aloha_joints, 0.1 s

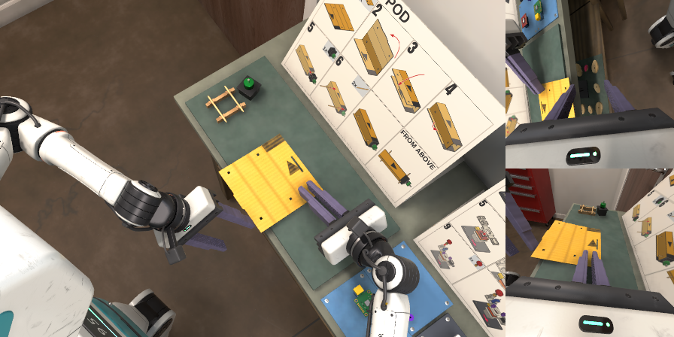R joints 35 31 -40 85 -88 56 -58, 542 -35 27, 22 84 -50, 97 -25 0, 10. L joints 50 42 -78 130 -141 67 -24, 376 26 3, 34 -44 -83, -85 23 -47, 70. Torso joints 377. Base. Camera 277 -145 940, 23 24 -94, 65 -76 -3
[0.865, 0.736, -1.363, 2.275, -2.457, 1.176, -0.417, 0.55, 0.615, 0.544, -0.697, 1.478, -1.533, 0.982, -1.017, 0.08, 0.377, 0.000, 0.000, 0.000]

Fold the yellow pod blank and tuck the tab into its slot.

[0.897, 0.731, -1.340, 2.289, -2.411, 1.206, -0.416, 0.55, 0.617, 0.542, -0.707, 1.468, -1.545, 0.987, -1.012, 0.08, 0.376, 0.000, 0.000, 0.000]
